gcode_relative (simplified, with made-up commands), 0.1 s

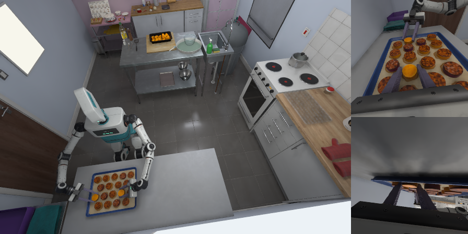R 628 -125 823, 33 79 -51, -92 38 -1, 51. L 626 92 823, 5 -84 -54, -100 -6 -1, 51. Base. Camera 832 592 2138, -55 3 -83, 14 99 -5

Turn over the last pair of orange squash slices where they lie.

T1 G91 G1 X0.1 Y0.1 Z5.9 A-0.7 B-0.7 C0.5 S48.0
T2 G91 G1 X-0.1 Y0.1 Z5.8 A-0.4 B1.1 C0.5 S48.2
